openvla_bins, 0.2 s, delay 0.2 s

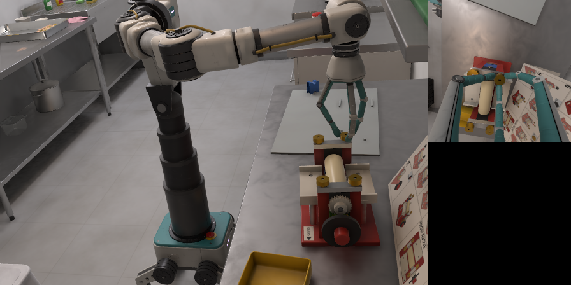R 321 -21 1142, 13 88 46, 87 12 -47, 25, tips 0 -18 199, 16 10 199, -17 9 200. Base. Camera 727, -13 -88 -46

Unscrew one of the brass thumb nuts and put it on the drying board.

128 128 129 139 201 166 47 128 127 128 129 128 128 127 129 128 128 128 128
